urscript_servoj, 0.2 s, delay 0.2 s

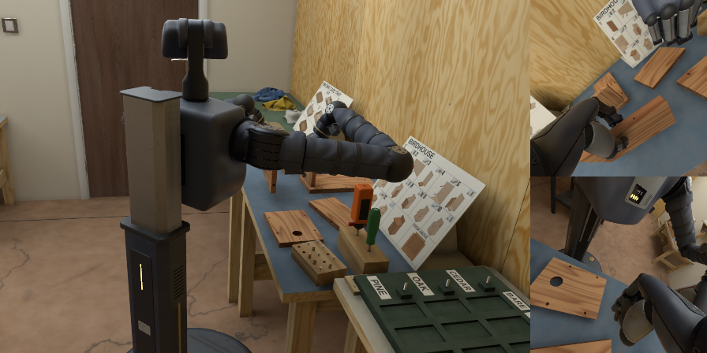R joints 80 61 -72 120 117 -85 -62, 367 -190 159, 6 -9 -99, -52 84 -11, 0, tips 21 44 80, 18 47 124, 6 44 74, -10 40 66, -23 38 59. L joints 63 29 -60 116 58 -81 26, 472 2 133, 0 0 -100, -64 77 0, 13, tips 15 -32 124, 23 -59 125, 6 -59 125, -10 -41 59, -21 -40 54. Torso joints 635. Base. Camera -880 -794 723, 79 48 -39, 54 -84 6
servoj([1.3887, 1.0590, -1.2542, 2.0981, 2.0447, -1.4910, -1.0796]) # right
rq_move(255) # right
set_thumb([0.021, 0.044, 0.080]) # right
set_index([0.018, 0.047, 0.124]) # right
set_middle([0.006, 0.044, 0.074]) # right
set_ring([-0.010, 0.040, 0.066]) # right
set_little([-0.023, 0.038, 0.059]) # right
servoj([1.0939, 0.4977, -1.0463, 2.0294, 1.0109, -1.4096, 0.4464]) # left
rq_move(222) # left
set_thumb([0.015, -0.032, 0.124]) # left
set_index([0.023, -0.059, 0.125]) # left
set_middle([0.006, -0.059, 0.125]) # left
set_ring([-0.010, -0.041, 0.059]) # left
set_little([-0.021, -0.040, 0.054]) # left
set_torso([0.635])
set_base([0.000, 0.000, 0.0000])

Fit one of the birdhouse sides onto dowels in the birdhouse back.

servoj([1.3891, 1.0584, -1.2539, 2.0970, 2.0455, -1.4916, -1.0798]) # right
set_thumb([0.022, 0.044, 0.081]) # right
set_index([0.018, 0.047, 0.125]) # right
servoj([1.1251, 0.4880, -1.0277, 2.0252, 1.0433, -1.4391, 0.4507]) # left
rq_move(255) # left
set_thumb([0.017, -0.053, 0.117]) # left
set_index([0.022, -0.048, 0.121]) # left
set_middle([0.005, -0.048, 0.120]) # left
set_ring([-0.010, -0.042, 0.056]) # left
set_little([-0.021, -0.041, 0.052]) # left
set_base([0.000, 0.000, -0.0001])
